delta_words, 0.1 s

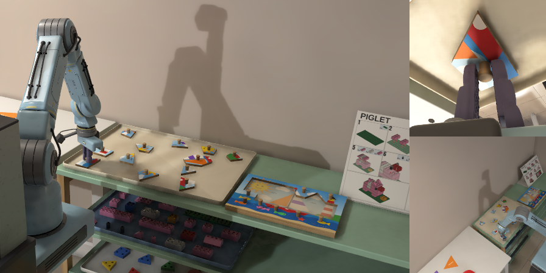R -362 831 1701, -1 100 -1, 67 0 -74, 13. Base. Camera 859, 3 39 92, 100 -7 0

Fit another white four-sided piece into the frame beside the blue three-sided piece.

R up 3 close 3 B500500500
